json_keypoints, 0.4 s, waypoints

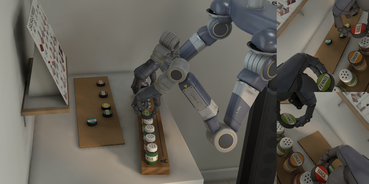R 451 -31 1016, 1 -4 -100, 95 31 0, 35, tips 15 22 124, 25 71 125, 7 72 125, -10 43 56, -22 41 51. L 475 135 1015, 0 0 -100, -83 55 0, 34, tips 15 -21 124, 24 -71 125, 5 -71 125, -10 -42 56, -22 -41 51. Base. Camera 759 1364 1772, -17 -87 -47, -98 18 3
{"right": {"points": [449.7, -26.2, 1135.4, 425.2, -39.1, 1015.5, 477.2, -22.1, 1015.5], "thumb": [15.3, 21.6, 124.3], "index": [25.2, 70.5, 125.4], "middle": [7.0, 72.0, 125.2], "ring": [-10.0, 43.1, 55.8], "little": [-21.7, 41.3, 51.1]}, "left": {"points": [475.8, 134.9, 1135.5, 452.7, 150.1, 1015.6, 497.9, 120.1, 1015.4], "thumb": [15.2, -21.5, 124.2], "index": [23.7, -70.7, 125.2], "middle": [5.0, -71.0, 125.0], "ring": [-9.9, -41.9, 56.1], "little": [-21.6, -41.3, 50.8]}, "base": [0.0, 0.0, 0.000]}

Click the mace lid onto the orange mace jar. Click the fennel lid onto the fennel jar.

{"right": {"points": [449.6, -26.2, 1135.4, 432.2, -36.8, 1015.5, 470.1, -24.4, 1015.5], "thumb": [20.3, 61.6, 108.3], "index": [21.8, 49.8, 119.3], "middle": [5.8, 51.9, 117.0], "ring": [-10.1, 43.4, 55.6], "little": [-21.0, 40.5, 52.0]}, "left": {"points": [476.5, 133.3, 1134.7, 459.5, 144.4, 1014.8, 492.4, 122.5, 1014.6], "thumb": [18.2, -60.5, 109.2], "index": [21.1, -49.4, 118.4], "middle": [5.2, -51.7, 117.8], "ring": [-9.9, -42.9, 56.1], "little": [-21.2, -41.3, 50.8]}, "base": [0.0, 0.1, 0.000]}
